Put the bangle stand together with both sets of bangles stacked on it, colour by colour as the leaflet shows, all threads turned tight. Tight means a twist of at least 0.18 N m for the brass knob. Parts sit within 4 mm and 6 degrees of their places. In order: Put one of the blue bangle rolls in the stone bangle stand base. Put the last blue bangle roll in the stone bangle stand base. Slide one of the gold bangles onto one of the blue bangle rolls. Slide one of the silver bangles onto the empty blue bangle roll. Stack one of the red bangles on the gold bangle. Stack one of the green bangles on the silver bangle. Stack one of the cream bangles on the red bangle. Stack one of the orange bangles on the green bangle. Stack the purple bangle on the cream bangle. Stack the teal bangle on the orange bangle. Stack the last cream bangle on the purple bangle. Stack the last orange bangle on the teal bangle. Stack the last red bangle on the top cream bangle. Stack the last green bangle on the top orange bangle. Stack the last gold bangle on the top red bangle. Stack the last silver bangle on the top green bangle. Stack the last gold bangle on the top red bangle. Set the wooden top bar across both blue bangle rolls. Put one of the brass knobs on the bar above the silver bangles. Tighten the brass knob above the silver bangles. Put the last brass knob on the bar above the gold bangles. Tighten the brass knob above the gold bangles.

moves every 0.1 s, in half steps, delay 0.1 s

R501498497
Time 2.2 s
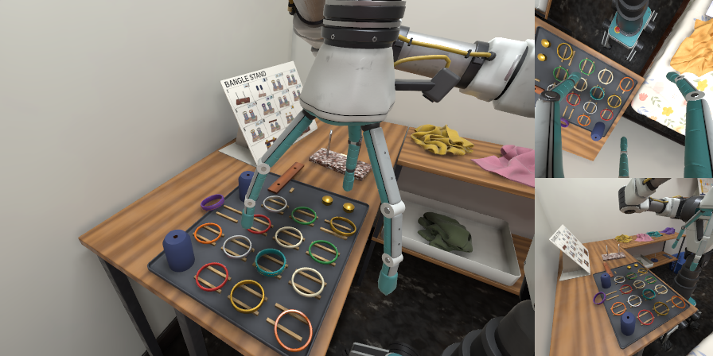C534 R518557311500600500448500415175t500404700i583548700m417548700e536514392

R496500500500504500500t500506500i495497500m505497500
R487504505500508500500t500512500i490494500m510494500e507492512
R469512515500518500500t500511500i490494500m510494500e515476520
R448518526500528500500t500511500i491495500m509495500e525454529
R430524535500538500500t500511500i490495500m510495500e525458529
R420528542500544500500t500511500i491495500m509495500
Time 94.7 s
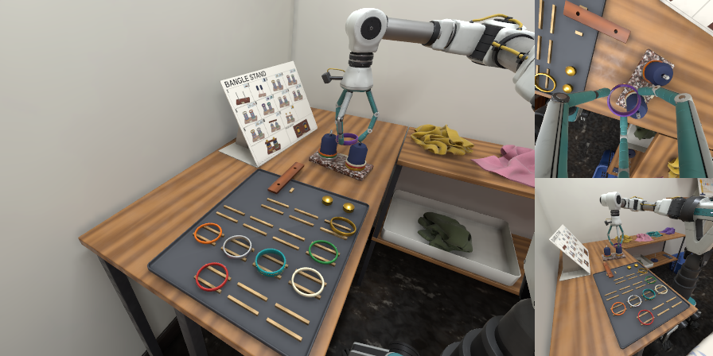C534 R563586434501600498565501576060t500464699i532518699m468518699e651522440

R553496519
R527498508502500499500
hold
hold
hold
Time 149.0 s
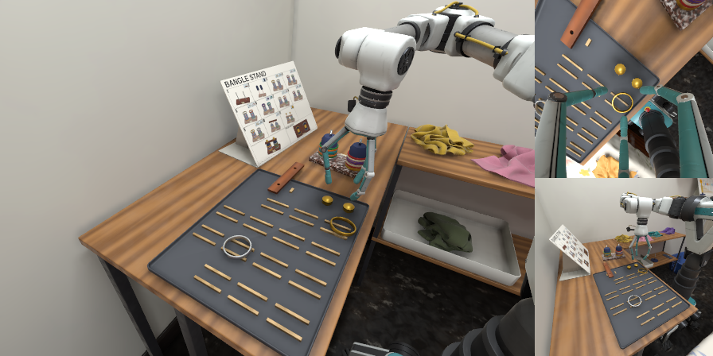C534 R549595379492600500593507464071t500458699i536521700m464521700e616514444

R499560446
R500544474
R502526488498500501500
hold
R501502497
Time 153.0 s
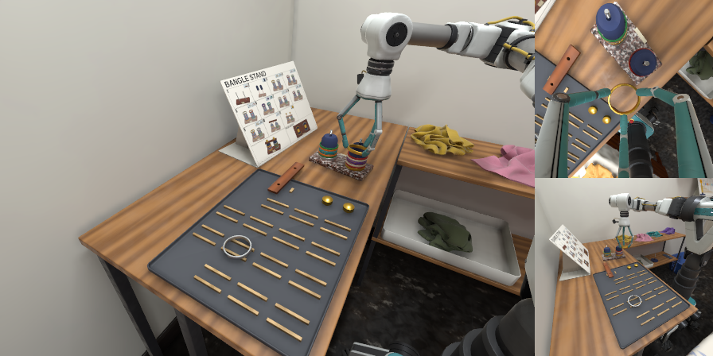C534 R567587423497600499593502464056t500465699i529517699m469518699e656523438

R531490580
R521494552
R512500530504500498500i496494499m517494497
R505500513
hold
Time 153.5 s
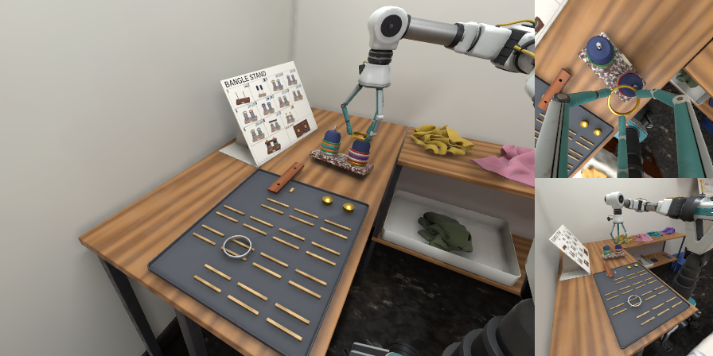C534 R574585439500600499593500464056t500466699i526517699m465516699e662524436

hold
Rt499507499i493496498
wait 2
R498504496503500497500
R498510496505500491500t499507499i492497498
R496522495510500483500
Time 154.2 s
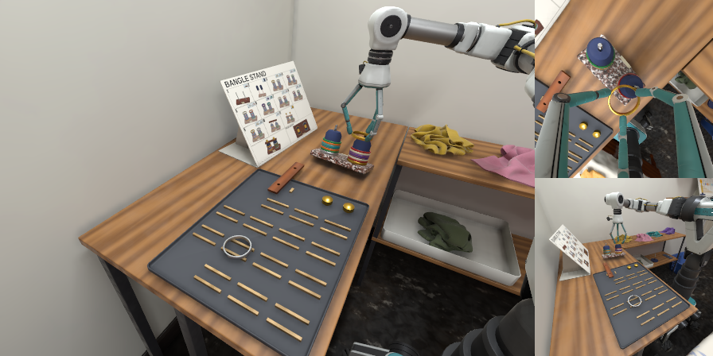C534 R574586440500600500593500464056t500466699i528516699m466518699e662524436

R495538493513500475500
R495558493512500478500
R498576494508500484500t499507499i493497499m518494497
R502580499i493494501m518494497
R508578503t500506499i497496503m516495497
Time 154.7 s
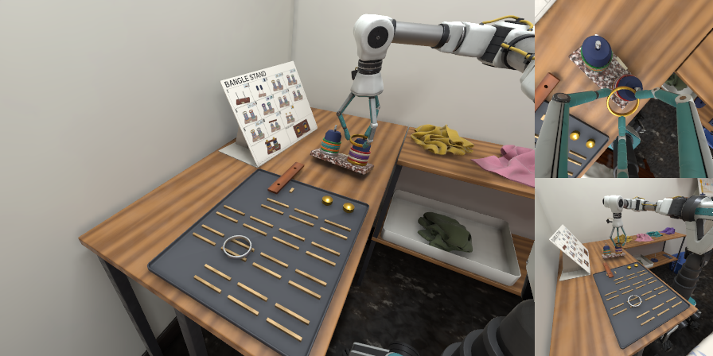C534 R573590439513599507593491464057t500465699i523517693m461516700e652522440

R504542505t500496500i503501499m492502501
R504520498501502502500t500495501i502502498m489501503
Rt500496501i502502499m492502502
R497498493501502502500t500496500m494502500
Rt500496500i503502500m496502500
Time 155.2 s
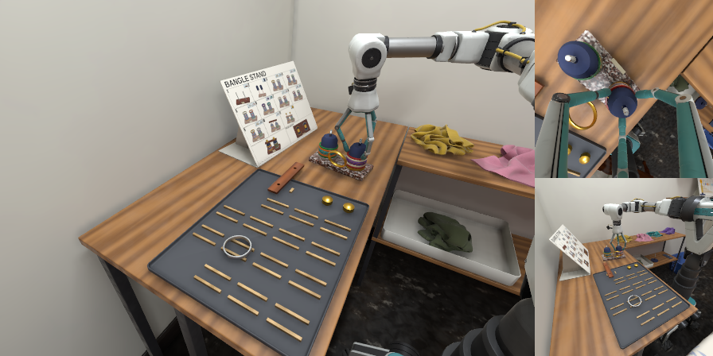C534 R574601440514599507592489464058t500465699i526517695m464517700e653524440

Rt500494500i505503501m496503500
Ri507503503m499503500
Ri507502503m502502500
Ri505501502
R501494497i503500501
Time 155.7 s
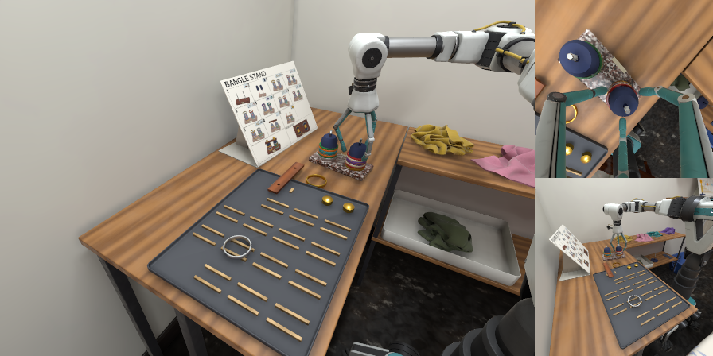C534 R574601439514599507592490463072t500458699i534521698m460521700e652524440

R501480497m501501500
R498460496e503488501
R494430492i501501500e496480502
R483414479
R459424459
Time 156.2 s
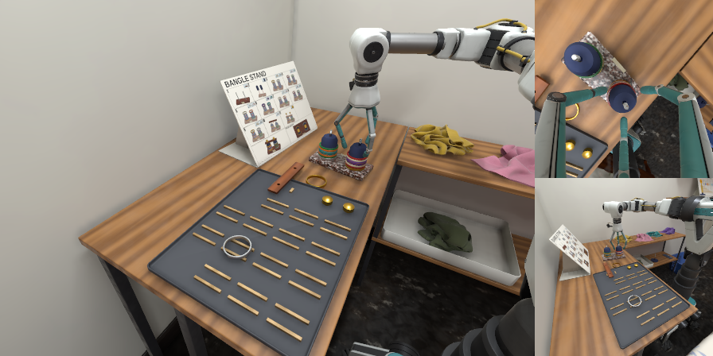C534 R574596439514599507592490463073t500457699i537521699m462522700e652523440

R436450435499500503500
R415476414497500503500
R404494403
R397502398498500505500
R396508396498500505500
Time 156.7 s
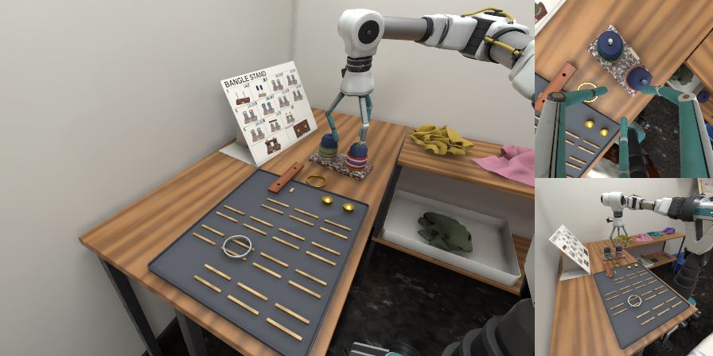C534 R561586427512599506592491463074t500457699i537522699m462522700e638517443

R395510394496500506500e378480503
R395510394496500506500
R395510394496500506500
R396512396498500505500
R396512396498500505500
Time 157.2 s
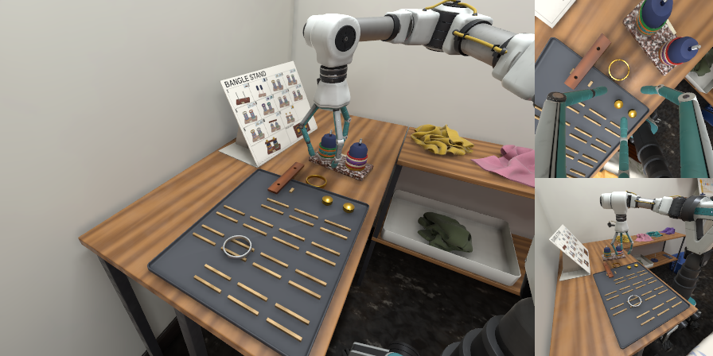C534 R540588407509599505593493463074t500457699i537522699m462522700e612513444

R394510397497500508500e374494468
R396510396
R396510396497500508500
R396510396
R396510396499500507500
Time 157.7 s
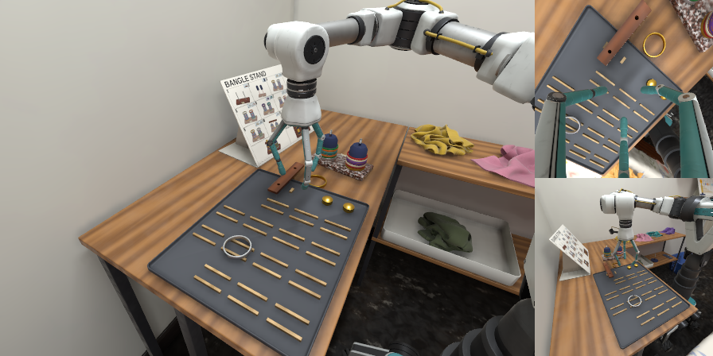C534 R519591387506600503593495463074t500457699i537522699m462522700e585512437

R396510396499498507500
R396512396497498508500
R396510396e397508424
R400518399496500506500
R411536411
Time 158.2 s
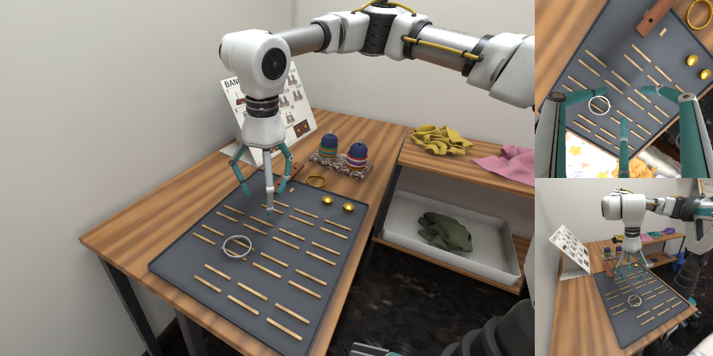C534 R497594366503600502593498464074t500457699i537522699m462522700e561514423

R431552429498500505500
R457558455
R479550476
hold
R498514496
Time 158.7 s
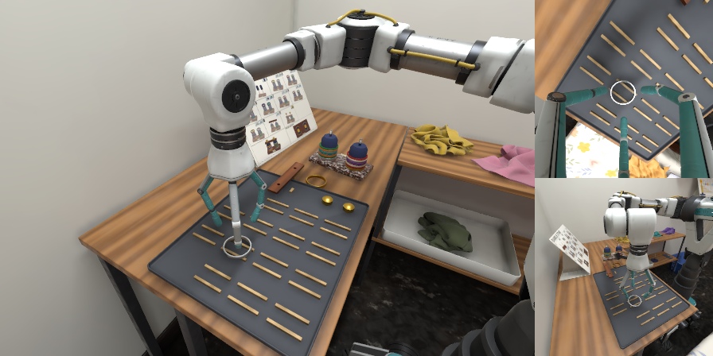C534 R484603353501600500593499464074t500457699i537522699m462522700e549519412

hold
hold
hold
R501506497
R501518497
R501538497
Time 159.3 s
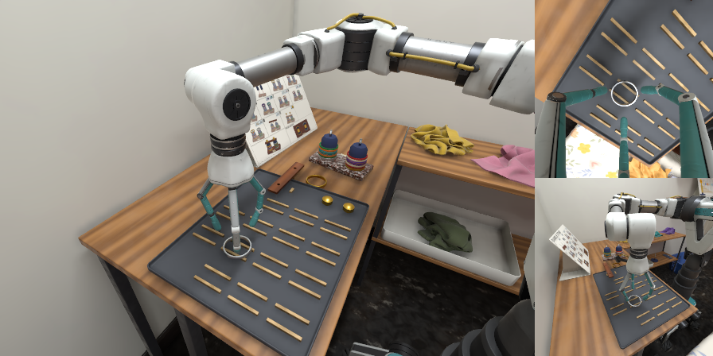C534 R483605353500600500593500464074t500457699i537522699m462522700e549520412

R500552496
R500552496
R500542496t500502500i498499500m503498499
R501526497t500508500i493496500m508496499
R501516497t500512501i490494501m511494500
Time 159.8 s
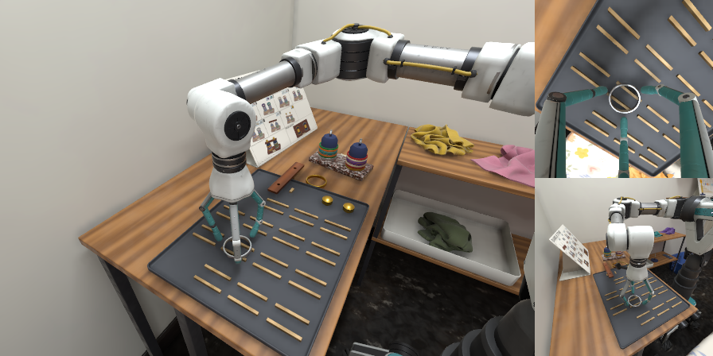C534 R483614353500600500593500464073t500458699i537522699m463522700e548525411

Rt500501500i498498500m503498500
Rt500503499i493496499m507496499
Rt500508498i487493497m512493497
Rt500510498i486493497m513493497
Rm513493497
hold
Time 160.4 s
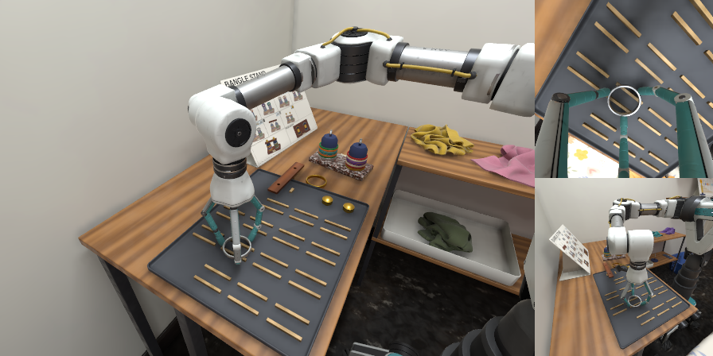C534 R483616353500600500593500464060t500465699i532518699m468518699e548526411

R502492499
R502478499
R509456511
R523434529
R542430559
R561440585
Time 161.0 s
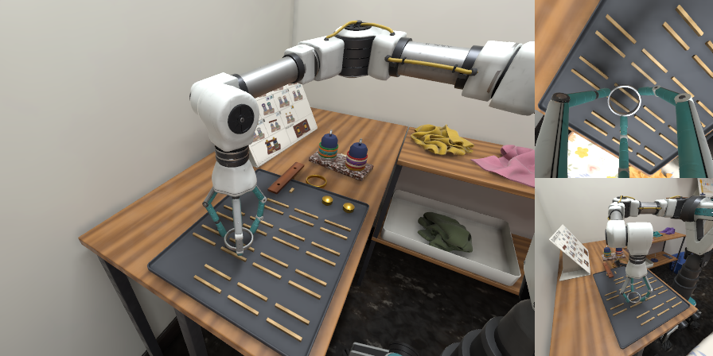C534 R485609355500600500593500464060t500465699i532518699m468518699e549523413

R573456604e594472580
R580466614
R582468615
R582470615
R582470615
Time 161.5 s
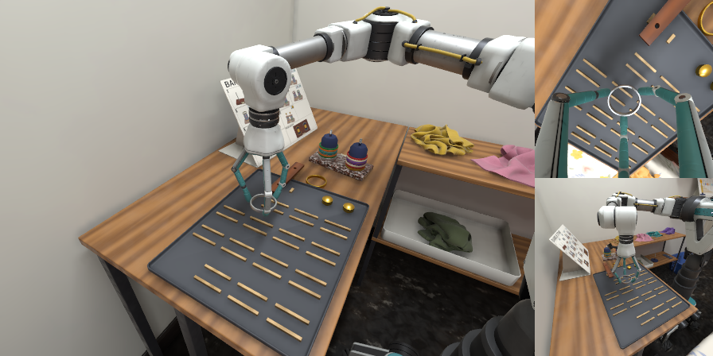C534 R500601377499600500593501464060t500465699i532518699m468518699e568517429

R582470615
R581470616
R582470615e625492541
R582470615
R582470615
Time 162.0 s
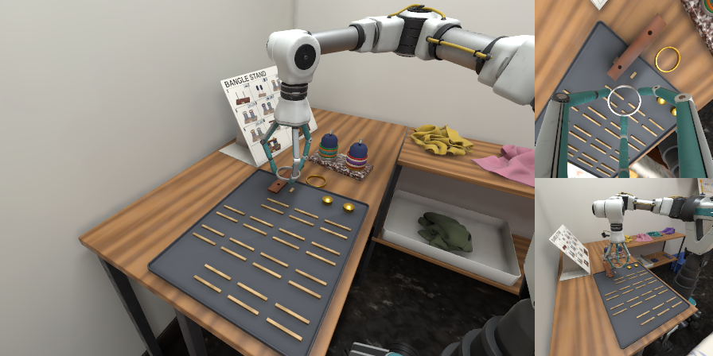C534 R516595401500600500593500464060t500465699i532518699m468518699e593516440

R581470616
R582470615
R582470615
R582470615
R581472616
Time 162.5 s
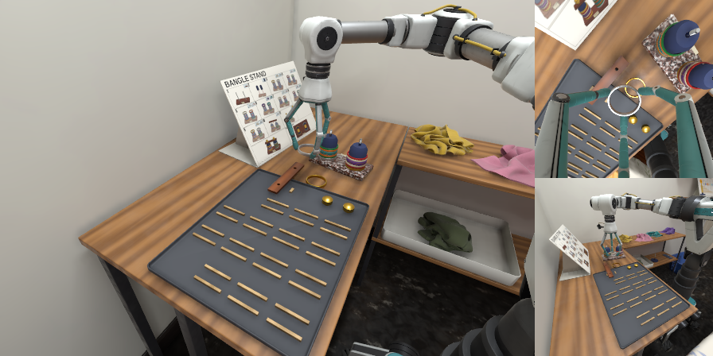C534 R532590424500600500593500464060t500465699i532518699m468518699e617516444

R582476615i486494497m514494497e597504494
R580480614
R578484610
R568488595
R554494573
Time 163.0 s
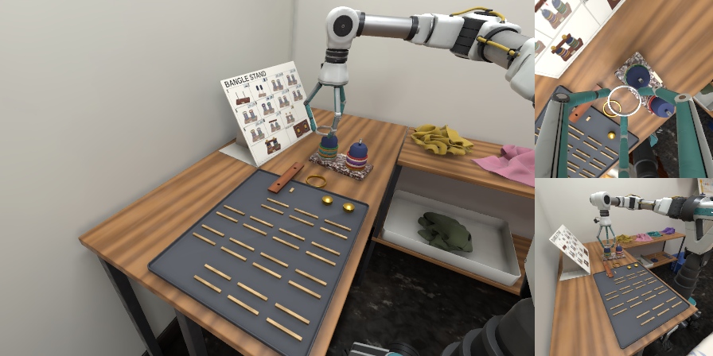C534 R548586448500600500593500464059t500465699i532519699m469518699e636518444

R534494546
R518496523
hold
hold
hold
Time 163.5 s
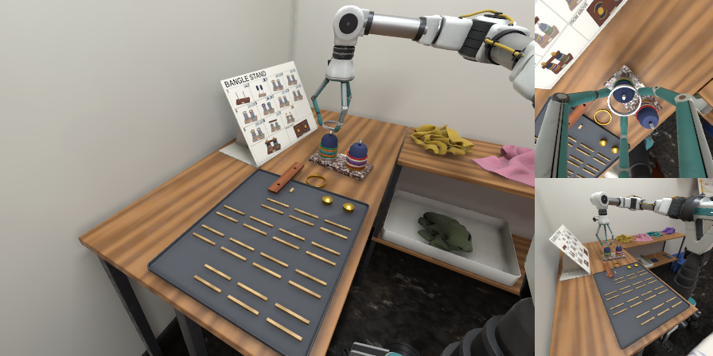C534 R554586456500600500593500464059t500465699i532519699m469518699e642519442

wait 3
R500512496
R500532496
R500562496
R501582497
R501576497
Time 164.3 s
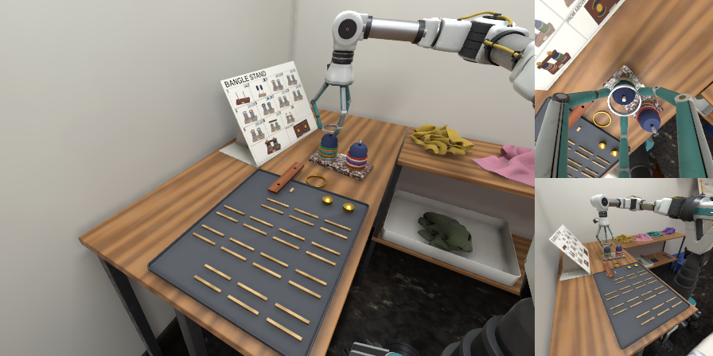C534 R554590456500600500593500464059t500465699i532519699m469518699e642520443

R501558497t500506499i489495498m510495498
R501532497501502502500t500502500i496498500m504498500
Rt500499500i501500500m499500500
Rt500499500i501501500m499501500
R500498496500502500500t500498500i501501500m499501500
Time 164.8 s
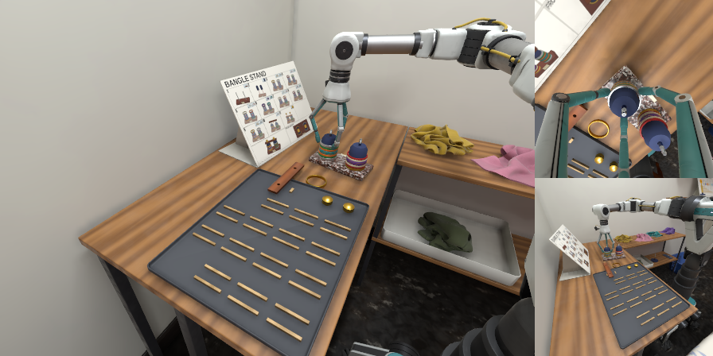C534 R554601456500600500593500464062t500464699i533519700m467519700e642523443

Rt500498500i502501500m498501500
Rt500495500i504502500m496502500
R499498498t500495500
Ri502501500
R499490498
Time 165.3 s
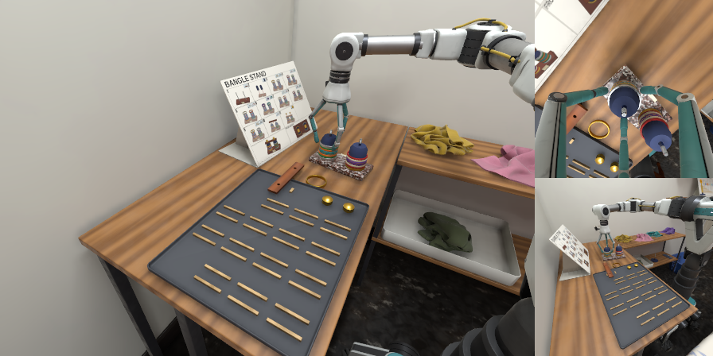C534 R554602456500600500593500463071t500459699i537521700m463521700e642523443

R501476497t500499501
R500448494
R498418490
R490410472500496500500e492476501
R479424444500488500500
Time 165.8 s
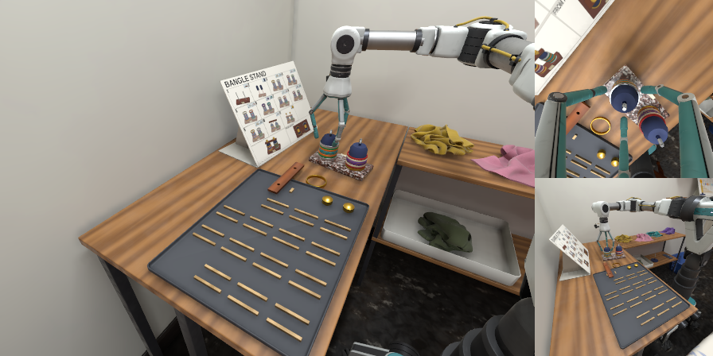C534 R554596456500600500593500463073t500457700i537522700m463522700e642522443

R464458413500482500500
R454490389500476500500
R449520378500476500500
R448542374500474500500
R453562385500478500500e440504507
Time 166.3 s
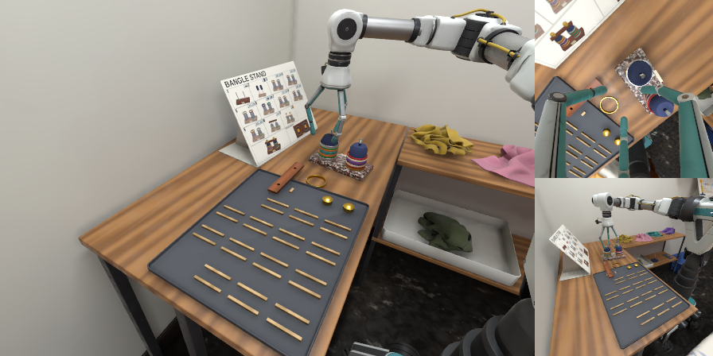C534 R547588440500600500596501474073t500457700i537522700m463522700e636519444

R460580404500480500500
R474584431500486500500
R485574459
R496550480
R499526492
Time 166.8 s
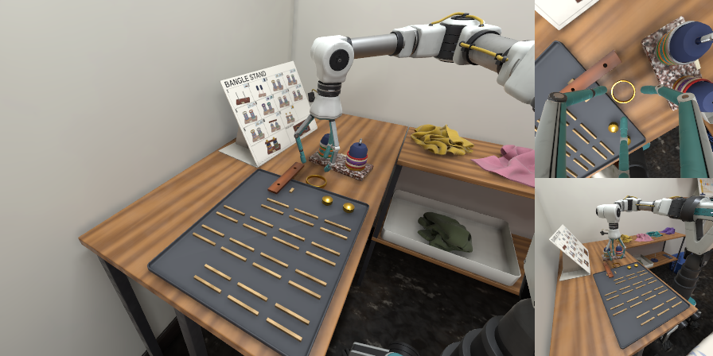C534 R539603422500600501599500486073t500457700i537522700m463522700e624521445

hold
hold
R501498497
hold
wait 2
R501508497
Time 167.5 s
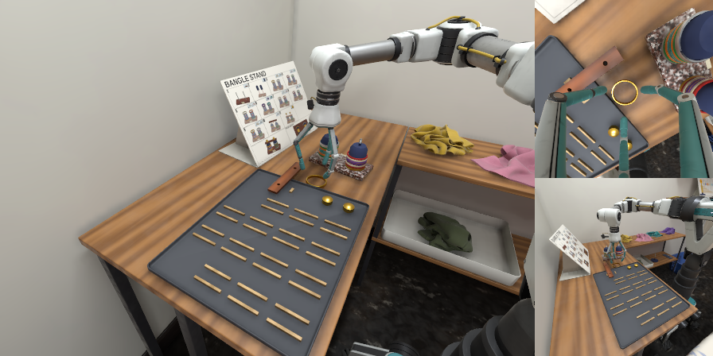C534 R539606422500600501599500486073t500457700i537522700m463522700e624522445

R502520499
R504540498
R504552498
R502552499
R502542499500500500500
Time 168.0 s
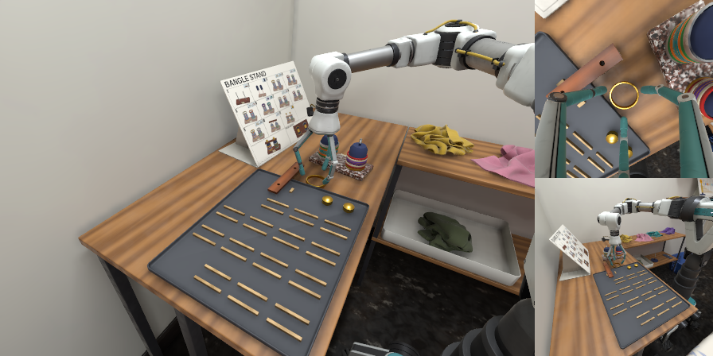C534 R539613422500600500599500486073t500457700i537522700m463522700e624524445

R501526497
R501514497
hold
hold
Rt500503500i498498500m502498500
Rt500509500i493496500m507496500
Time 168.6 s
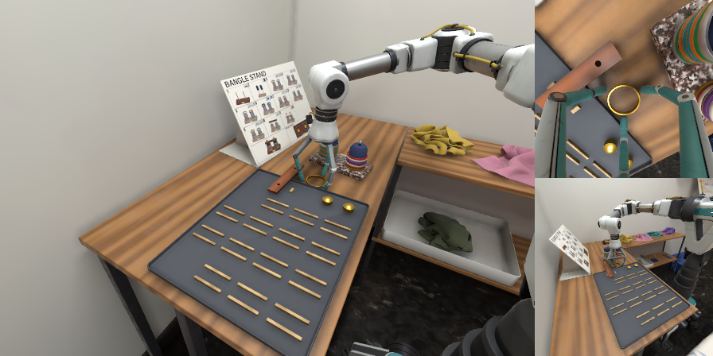C534 R540618422500600500599500486073t500457700i537522700m463522699e623526445

Rt500512500i490494500m510494500
Rt500502500i497498500m503498500
Rt500505498i492495498m508496498
Rt500509497i487492497m513492497
Rt500511498i486492497m514492497
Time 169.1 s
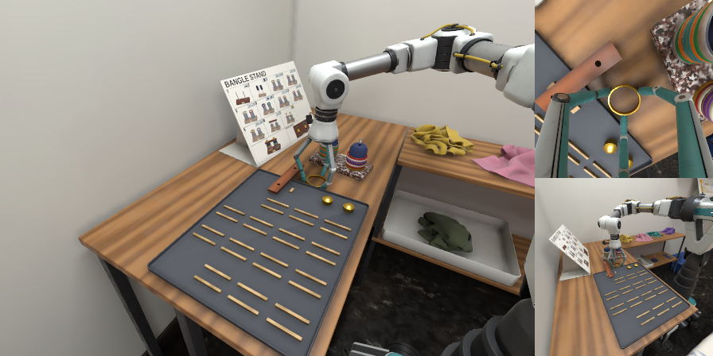C534 R540618422500600500599500486060t500464699i532518699m468519699e623526445

Rt500510498i486492497
hold
Rm514492497
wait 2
R501486497
R501470497
R509440501
R520414507e533472497
R540396518
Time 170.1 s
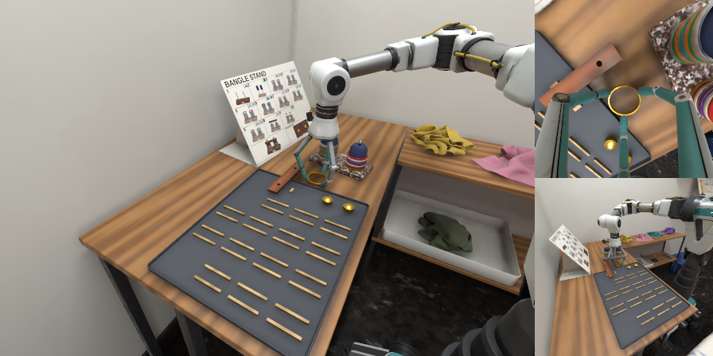C534 R540614422500600500599500486059t500465699i532518699m468519699e624525445

R559390527
R574394532
R581402538
R586418540i485493497
R592438544499500498500
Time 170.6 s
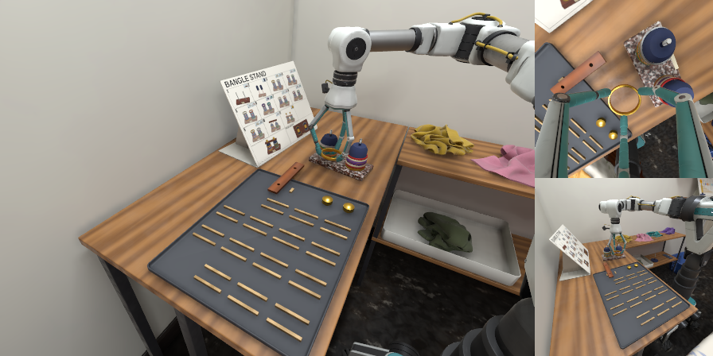C534 R551594428499600500599501487059t500465699i532518699m468519699e639520443

R599460546
R599476546
R583488537
R561494527
R534496514
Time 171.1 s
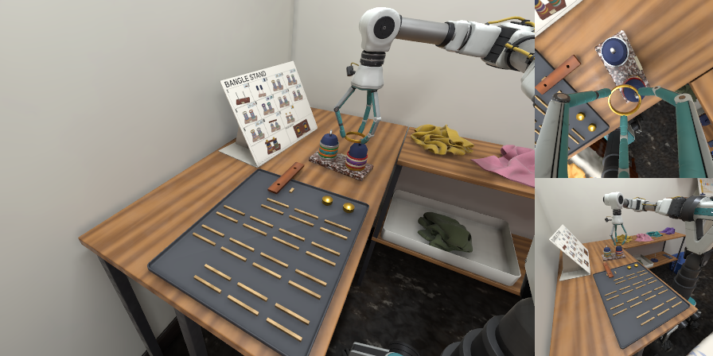C534 R570586437499600500599501487059t500466699i532519699m468519699e658523438

hold
hold
hold
hold
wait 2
R499512498
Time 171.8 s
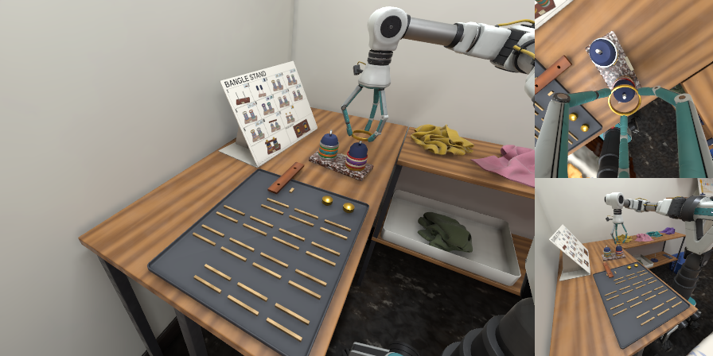C534 R574586439500600500599500487059t500466699i532519699m468519699e662524436

R499530498
R501558497
R501576497
R501574497
R501558497t500506499i489494498m511495498
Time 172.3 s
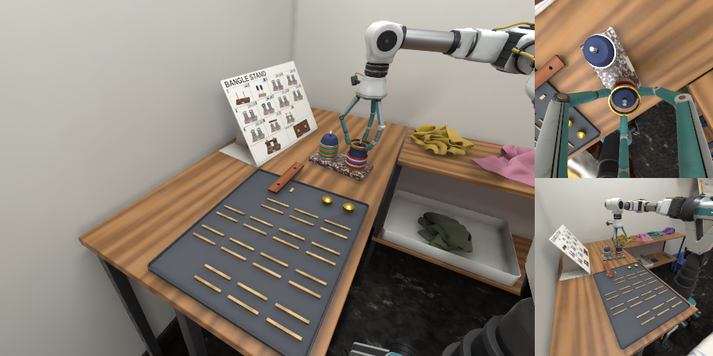C534 R574595439500600500599500487059t500466699i532519699m468519699e662525436

R501532497t500502500i496498500m504498500
R501514497501502502500t500499500i501500500m499500500
Rt500499500i501501500m499500500
Rt500498500i501501500m499501500
Rt500498500i502501500m498501500
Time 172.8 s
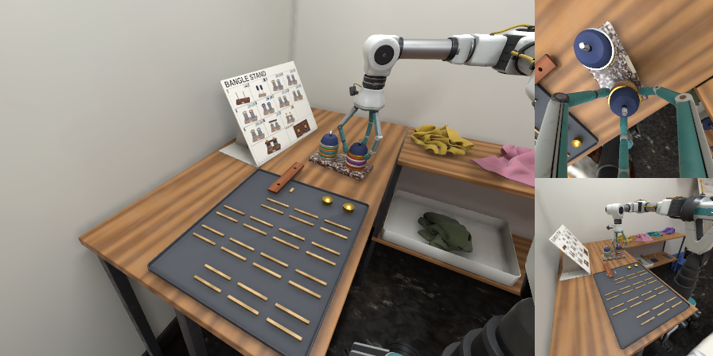C534 R574601439500600500599500486064t500463699i534520700m466519699e663526436

Rt500495500i504502500m496503500
Rt500495500
Rt500496500m498501500
R499490498
R499478498
R498454496
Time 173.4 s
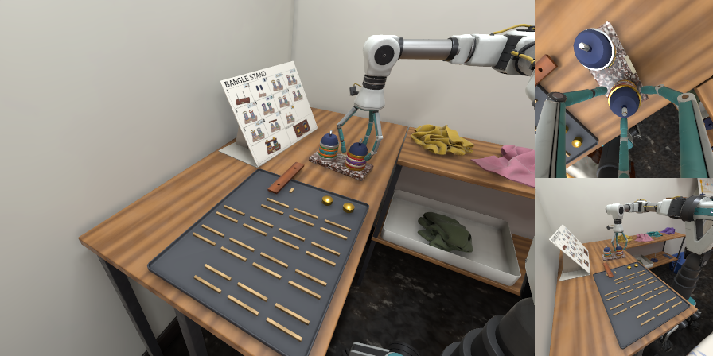C534 R574601439500600500599500486073t500457699i537522700m462522699e663526436

R496426495t500499501
R478416490500504500500t500504501i496497500m504498500
R454424482501512497500
R423450476501520497500t500505500i496497500m504498500e419474534
R396476469501526497500t500506500i495498500m504497500e396468537
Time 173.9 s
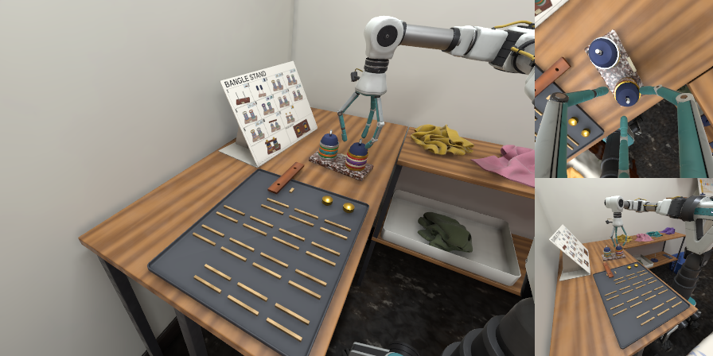C534 R571589439499600500599501484067t500460700i534520700m465520699e660524437

R381498463502528499500i496498500m504497500
R373510460504528498500t500503499i496498499m504498499
R372518458504528500500i499499500m502499500
R370524459504528500500
R373526460503530501500t500499500
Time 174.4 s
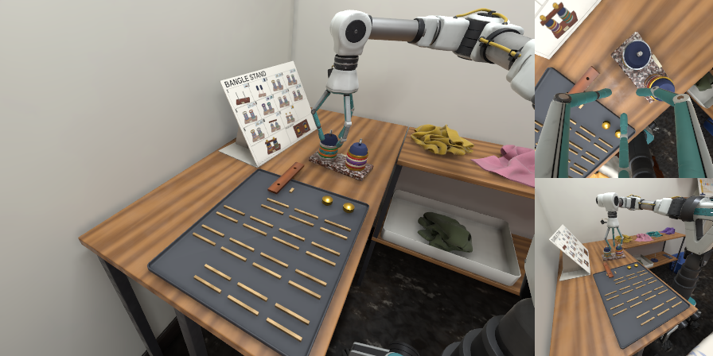C534 R548588432502600501594499466054t500467699i529517699m471517699e635518444

R371528460503530501500e370490500
R383540464503528501500
R403556469503522501500
R432564478503516501500
R462560486
